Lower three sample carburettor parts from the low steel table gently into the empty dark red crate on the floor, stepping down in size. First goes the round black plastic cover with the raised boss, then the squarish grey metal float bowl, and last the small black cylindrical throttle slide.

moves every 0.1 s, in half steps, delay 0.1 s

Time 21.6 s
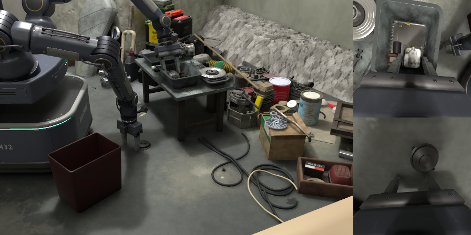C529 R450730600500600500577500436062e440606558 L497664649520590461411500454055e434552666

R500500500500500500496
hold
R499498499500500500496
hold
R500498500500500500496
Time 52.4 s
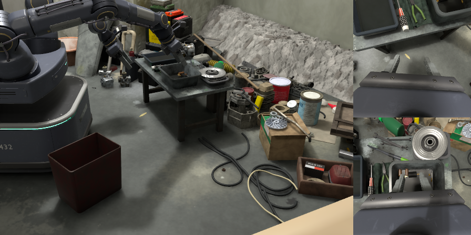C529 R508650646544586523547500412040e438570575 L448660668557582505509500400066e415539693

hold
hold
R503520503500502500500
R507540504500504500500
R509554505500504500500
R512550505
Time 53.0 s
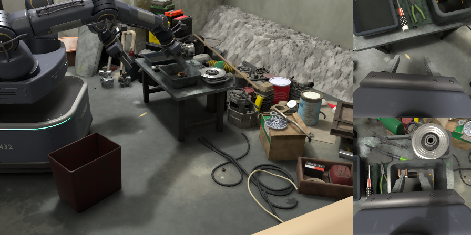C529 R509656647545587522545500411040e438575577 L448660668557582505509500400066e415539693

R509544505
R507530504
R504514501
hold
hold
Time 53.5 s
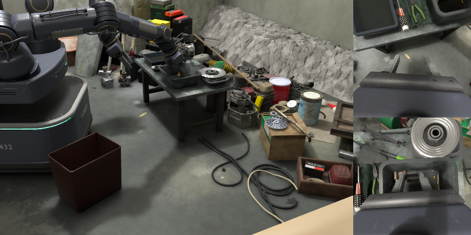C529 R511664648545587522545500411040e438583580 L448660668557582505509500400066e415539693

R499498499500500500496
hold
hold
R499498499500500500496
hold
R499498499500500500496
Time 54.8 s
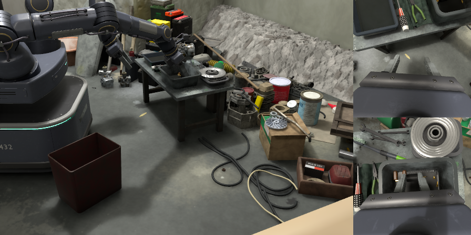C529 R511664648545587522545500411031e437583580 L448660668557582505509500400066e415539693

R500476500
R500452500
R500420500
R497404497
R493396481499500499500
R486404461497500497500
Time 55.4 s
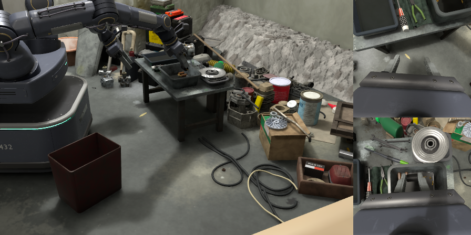C529 R510647648545587522545500411031e437569576 L448660668557582505509500400066e415539693

R478438429494498495500
R469470403491498492500e489414426
R464494387491498492500e482420425
R463500389491498492500
R463504389490496493500
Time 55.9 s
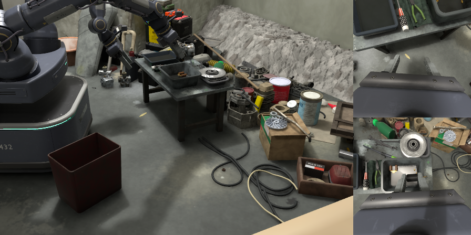C529 R504637626550585517546491411031e433548558 L448660668557582505509500400066e415539693

R461504393490496493500
R459506393491496495500
R454506392493496496500
R450508397494496497500
R446512398493496499500
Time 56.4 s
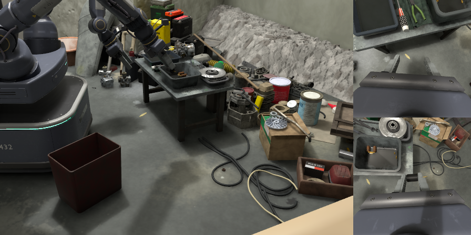C529 R493638598554583513548482414031e425535543 L448660668557582505509500400066e415539693

R443514401493496502500
R439514400493494502500
R438516404495494503500
R434520406496494504500
R431522412496494507500
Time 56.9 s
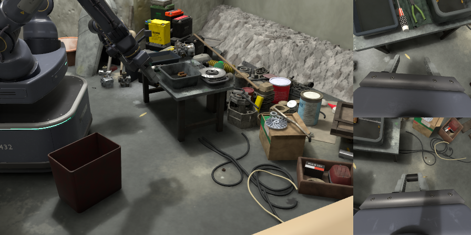C529 R478642572553584511552478418031e417529528 L448660668557582505509500400066e415539693

R427522413496492510500
R424524416498492511500
R420526418498492511500
R416528423499492513500
R415530427499492516500
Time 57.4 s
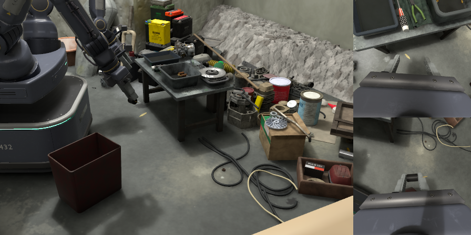C529 R458648550544589513560481422031e406528512 L448660668557582505509500400066e415539693

R411532428500490518500
R408532431500490518500
R409534437500492518500
R406538437500492521500
R412548445501492520500
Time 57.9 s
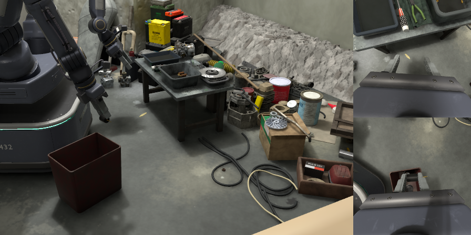C529 R434657532528595516568492427031e398528503 L448660668557582505509500400066e415539693

R428558457501492517500
R453558474501494511500
R479548487500498506500
R496528496
hold
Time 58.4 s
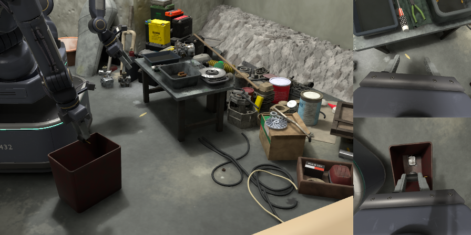C529 R421670524517597518572500431031e400539494 L448660668557582505509500400066e415539693

R500498500
hold
hold
hold
R500520500
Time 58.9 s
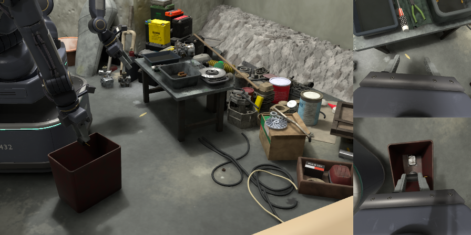C529 R421671524517597518572500431031e400539494 L448660668557582505509500400066e415539693

R500544500
R500572500
R500588500
R499600499
R497604500
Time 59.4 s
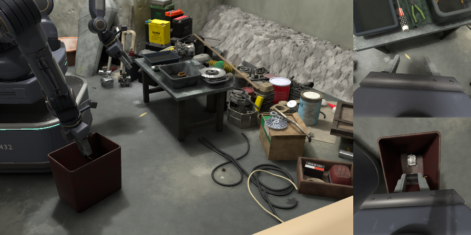C529 R422690524517597518572500431031e403561483 L448660668557582505509500400066e415539693

R499606501
R500604500
R500596500
R500586500
R500564500
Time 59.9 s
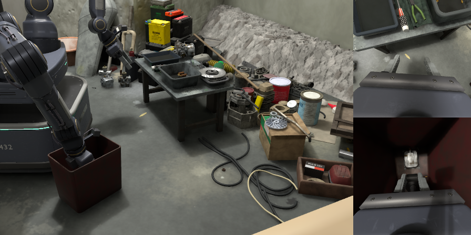C529 R422716524517597518572500431031e403590479 L448660668557582505509500400066e415539693

R499544499
R499528499
R500520500
R500510500
hold
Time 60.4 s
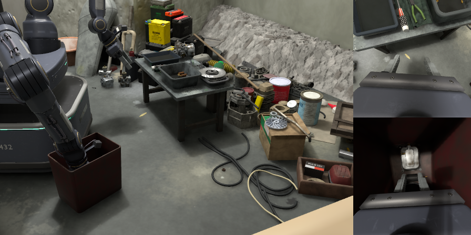C529 R421724524517597518572500431031e403597480 L448660668557582505509500400066e415539693

hold
R500500500499500501510
R500500500499500501509
R500500500500500500500
hold
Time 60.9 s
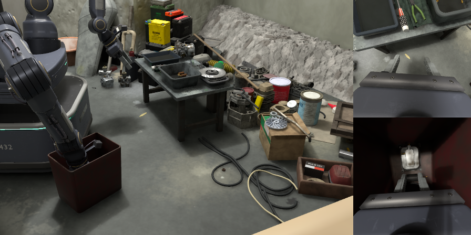C529 R421724524517597517572500431031e403597480 L448660668557582505509500400066e415539693

hold
hold
R500494500
R500480500
R500462500
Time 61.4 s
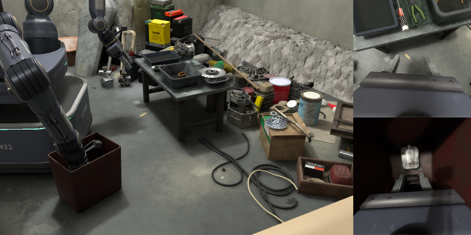C529 R421723524517597517572500431040e403596480 L448660668557582505509500400066e415539693

R500438500
R500420500
R500406500
R500400500
R500398500
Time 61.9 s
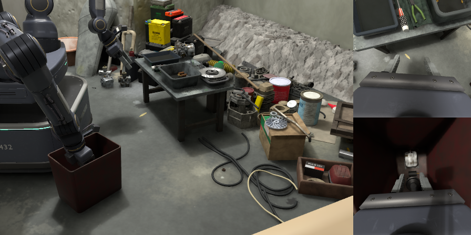C529 R421702524517597517572500431040e403575480 L448660668557582505509500400066e415539693

R500400500
R500400500
R499398501
R499404501
R500412500
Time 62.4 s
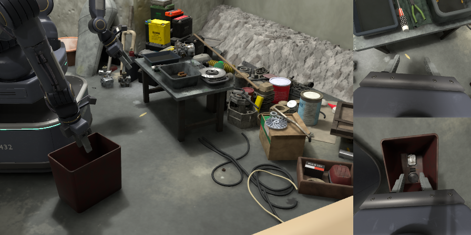C529 R421676524517597517572500430040e401546490 L448660668557582505509500400066e415539693

R501430501
R501454501
R499476501
hold
hold
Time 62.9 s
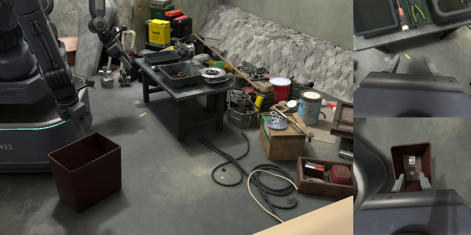C529 R421665524517597517572500431040e398533499 L448660668557582505509500400066e415539693

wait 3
R501502499
hold
R500500500
hold
hold
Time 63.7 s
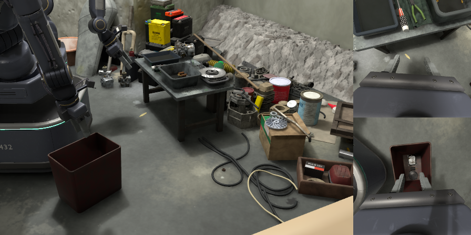C529 R422666524517597517572500431040e399533498 L448660668557582505509500400066e415539693

hold
hold
hold
hold
hold
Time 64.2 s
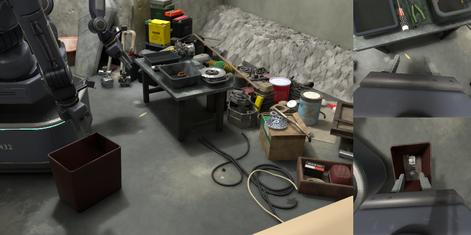C529 R422666524517597517572500431040e399533498 L448660668557582505509500400066e415539693

done
